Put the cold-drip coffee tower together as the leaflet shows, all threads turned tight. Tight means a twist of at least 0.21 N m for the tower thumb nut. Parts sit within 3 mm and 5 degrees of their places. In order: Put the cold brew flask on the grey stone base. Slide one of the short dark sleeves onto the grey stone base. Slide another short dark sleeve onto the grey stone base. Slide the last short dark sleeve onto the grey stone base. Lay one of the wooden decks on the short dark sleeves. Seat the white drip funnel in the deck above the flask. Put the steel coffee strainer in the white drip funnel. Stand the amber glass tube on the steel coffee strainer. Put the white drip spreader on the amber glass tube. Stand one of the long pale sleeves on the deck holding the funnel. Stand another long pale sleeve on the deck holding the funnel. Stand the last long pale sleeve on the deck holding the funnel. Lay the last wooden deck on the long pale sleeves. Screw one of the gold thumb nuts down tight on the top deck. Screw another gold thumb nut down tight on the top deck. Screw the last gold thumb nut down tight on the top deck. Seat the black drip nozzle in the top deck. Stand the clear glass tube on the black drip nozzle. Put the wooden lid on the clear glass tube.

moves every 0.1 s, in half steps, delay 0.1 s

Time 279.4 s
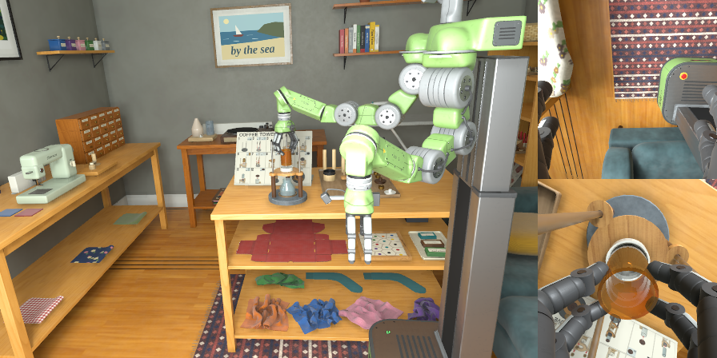C518 R510609701500600500409500459032t519477646i518525646m482525646r482476646e573564663 L544614473499600500515500599126t518574647i518426647m482426647r482574647e598581518

hold
hold
hold
R494506500
hold
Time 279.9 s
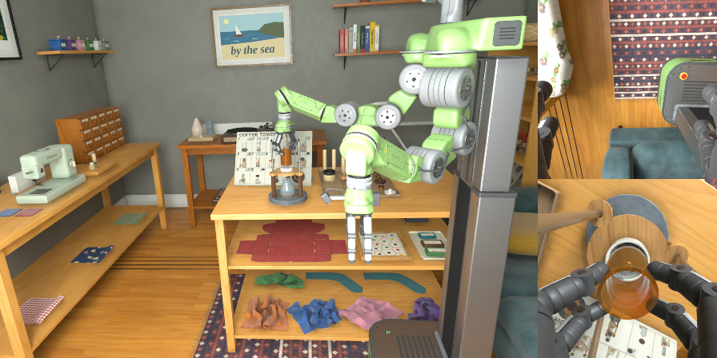C518 R510610701500600500409500459032t519477646i518525646m482525646r482476646e573565663 L544614473499600500515500599126t518574647i518426647m482426647r482574647e598581518

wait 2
R496504499
R496508496
R496514496
R497516497
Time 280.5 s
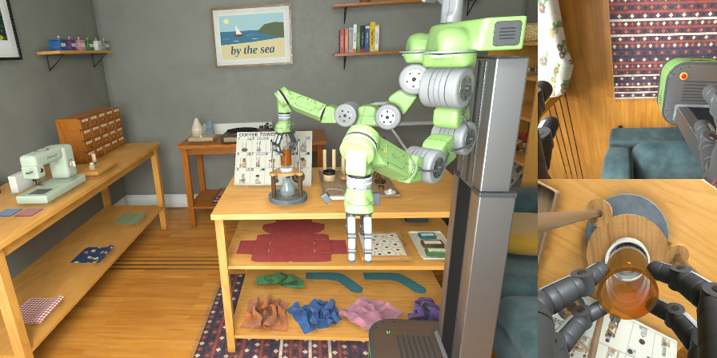C518 R510610701500600500409500459032t519477646i518525646m482525646r482476646e573565663 L545614473499600500515500599126t518574647i518426647m482426647r482574647e598580518

R496516499
R496514499
R496514499
R496514499
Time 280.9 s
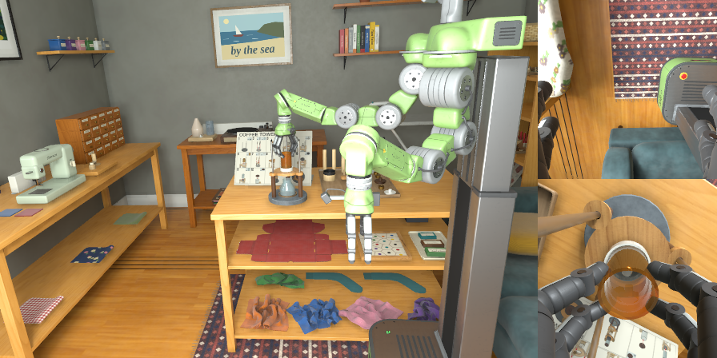C518 R510613700500600500409500459032t519477646i518525646m482525646r482476646e573567662 L544614473499600500515500599126t518574647i518426647m482426647r482574647e598580518

R494516500
R494514500
R496514499
hold
